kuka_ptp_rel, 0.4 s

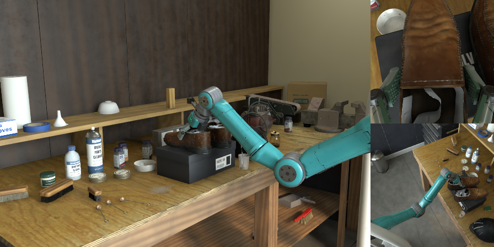R joints 32 51 82 -17 -95 -161, 961 -502 173, 34 -56 -75, -86 -51 0, 82. Camera 1028 1082 534, -3 -98 -19, -100 4 -2

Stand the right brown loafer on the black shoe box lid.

PTP_REL {A1 -0.08, A2 -0.03, A3 -0.01, A4 -0.30, A5 0.09, A6 -0.10}
GRIP(96.0)
